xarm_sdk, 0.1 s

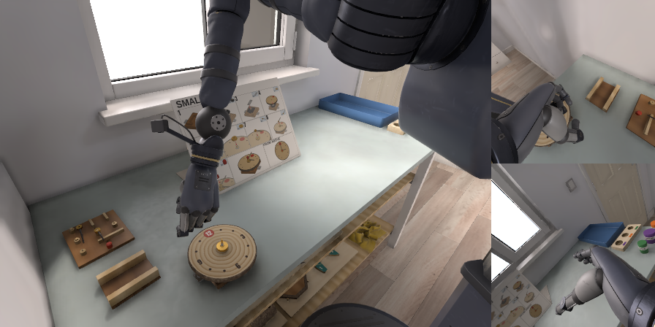R 435 -222 261, 36 88 -30, 92 -39 -3, 96, tips 15 -12 123, 21 106 124, 4 106 125, -13 107 122, -28 104 102. L 156 522 98, 14 41 -90, 98 5 18, 19, tips 17 -23 106, 17 -70 108, 6 -44 74, -10 -40 66, -21 -39 59. Base. Camera -274 444 497, 84 -13 -52, -15 -99 0
right.set_servo_cartesian([434.6, -222.4, 261.2, -174.0, -72.4, 61.4])
right.set_gripper_position(850)
right.move_thumb(14.9, -12.0, 123.1)
right.move_index(21.1, 105.6, 124.2)
right.move_middle(3.9, 106.3, 125.3)
right.move_ring(-12.5, 106.7, 121.6)
right.move_little(-28.1, 104.4, 102.2)
left.set_servo_cartesian([156.3, 521.9, 97.8, 168.8, -23.2, 97.2])
left.set_gripper_position(170)
left.move_thumb(16.8, -22.8, 106.4)
left.move_index(16.9, -70.2, 107.8)
left.move_middle(6.0, -44.0, 74.0)
left.move_ring(-9.8, -39.9, 66.4)
left.move_little(-21.1, -39.2, 59.5)
base.move(0.0, 0.0, 0.0)

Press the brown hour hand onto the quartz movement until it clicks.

right.set_servo_cartesian([434.9, -222.5, 261.0, -174.0, -72.4, 61.4])
left.set_servo_cartesian([171.4, 559.2, 93.6, 169.5, -27.8, 92.3])
left.set_gripper_position(160)
left.move_thumb(17.1, -22.6, 106.1)
left.move_index(17.1, -67.1, 108.0)
left.move_little(-21.6, -39.2, 59.5)
